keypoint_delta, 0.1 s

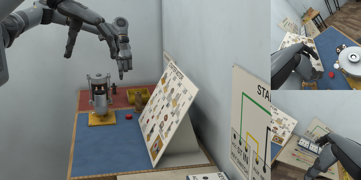R -118 176 870, 0 100 0, 100 0 -6, 96, tips 17 -13 122, 29 106 123, 6 107 125, -18 107 121. L -76 407 1498, 0 100 -1, -20 1 98, 24, tips 17 -19 124, 26 -74 125, 6 -44 75, -13 -40 67. Base. Camera 1461, -1 31 95, 100 5 0

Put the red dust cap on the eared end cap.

R499500500 L514546491503499507501499498t500500500i500500500m500500500r500500500
